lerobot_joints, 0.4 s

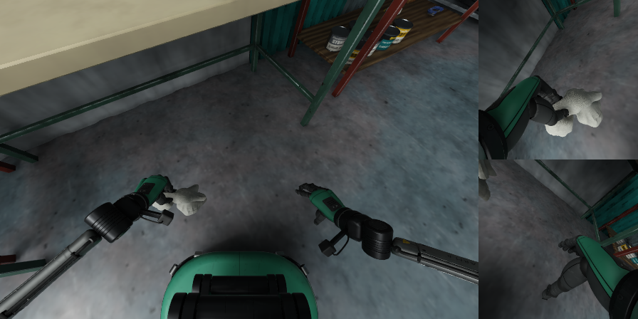R joints 19 80 -52 126 -20 -29 81, 387 -240 383, 4 3 -100, 92 38 5, 96, tips 15 -12 123, 21 106 124, 4 106 126, -13 107 122, -27 101 104. L joints -8 49 -9 132 6 -49 43, 420 237 418, -1 -1 -100, -100 8 1, 6, tips 20 -29 125, 23 -51 126, 4 -50 127, -13 -47 122, -28 -88 110. Torso joints 6. Base. Head 0 34. Camera 298 0 961, 42 0 -91, 0 -100 0
{"right_j1.pos": 18.8, "right_j2.pos": 79.7, "right_j3.pos": -51.7, "right_j4.pos": 125.8, "right_j5.pos": -19.7, "right_j6.pos": -29.2, "right_j7.pos": 80.7, "right_grip.pos": 100, "right_thumb_x.pos": 14.9, "right_thumb_y.pos": -12.1, "right_thumb_z.pos": 123.0, "right_index_x.pos": 21.4, "right_index_y.pos": 105.6, "right_index_z.pos": 124.3, "right_middle_x.pos": 4.0, "right_middle_y.pos": 105.9, "right_middle_z.pos": 125.6, "right_ring_x.pos": -12.6, "right_ring_y.pos": 106.6, "right_ring_z.pos": 121.9, "right_little_x.pos": -27.2, "right_little_y.pos": 100.9, "right_little_z.pos": 104.0, "left_j1.pos": -8.0, "left_j2.pos": 49.1, "left_j3.pos": -8.9, "left_j4.pos": 131.9, "left_j5.pos": 5.8, "left_j6.pos": -49.2, "left_j7.pos": 43.0, "left_grip.pos": 7, "left_thumb_x.pos": 20.0, "left_thumb_y.pos": -29.2, "left_thumb_z.pos": 125.5, "left_index_x.pos": 23.4, "left_index_y.pos": -51.3, "left_index_z.pos": 125.9, "left_middle_x.pos": 3.6, "left_middle_y.pos": -49.8, "left_middle_z.pos": 126.7, "left_ring_x.pos": -12.5, "left_ring_y.pos": -47.1, "left_ring_z.pos": 122.0, "left_little_x.pos": -27.8, "left_little_y.pos": -88.0, "left_little_z.pos": 109.6, "t1.pos": 5.6, "forward.pos": 0.0, "left.pos": 0.0, "turn_left.pos": 0.0, "pan.pos": 0.1, "tilt.pos": 34.4}

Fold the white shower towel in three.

{"right_j1.pos": 18.8, "right_j2.pos": 79.7, "right_j3.pos": -51.6, "right_j4.pos": 125.8, "right_j5.pos": -19.7, "right_j6.pos": -29.2, "right_j7.pos": 80.7, "right_grip.pos": 100, "right_thumb_x.pos": 14.9, "right_thumb_y.pos": -11.9, "right_thumb_z.pos": 123.3, "right_index_x.pos": 21.3, "right_index_y.pos": 105.8, "right_index_z.pos": 124.3, "right_middle_x.pos": 4.1, "right_middle_y.pos": 105.8, "right_middle_z.pos": 125.6, "right_ring_x.pos": -12.6, "right_ring_y.pos": 106.6, "right_ring_z.pos": 121.9, "right_little_x.pos": -27.9, "right_little_y.pos": 104.0, "right_little_z.pos": 102.1, "left_j1.pos": -7.8, "left_j2.pos": 50.2, "left_j3.pos": -8.4, "left_j4.pos": 132.8, "left_j5.pos": 7.0, "left_j6.pos": -49.1, "left_j7.pos": 42.4, "left_grip.pos": 0, "left_thumb_x.pos": 18.5, "left_thumb_y.pos": -60.3, "left_thumb_z.pos": 113.4, "left_index_x.pos": 18.9, "left_index_y.pos": -33.5, "left_index_z.pos": 118.5, "left_middle_x.pos": 4.7, "left_middle_y.pos": -40.2, "left_middle_z.pos": 121.5, "left_ring_x.pos": -12.5, "left_ring_y.pos": -48.0, "left_ring_z.pos": 121.8, "left_little_x.pos": -27.6, "left_little_y.pos": -88.8, "left_little_z.pos": 109.7, "t1.pos": 5.6, "forward.pos": 0.0, "left.pos": 0.0, "turn_left.pos": 0.0, "pan.pos": 0.1, "tilt.pos": 34.4}
